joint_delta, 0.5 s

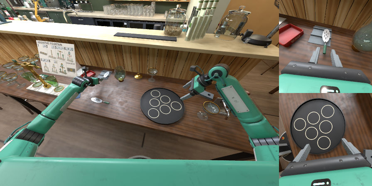R joints 34 49 -20 114 -102 96 -26, 547 -284 140, 18 42 -89, 91 -40 0, 104. L joints 33 45 -31 91 -142 43 17, 766 368 64, 84 -16 -52, -18 -98 0, 36. Torso joints 580. Base. Camera 134 1 589, 67 1 -74, 1 -100 0

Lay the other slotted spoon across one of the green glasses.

R500500500499500500500500 L508479494470485491496500 B500500500
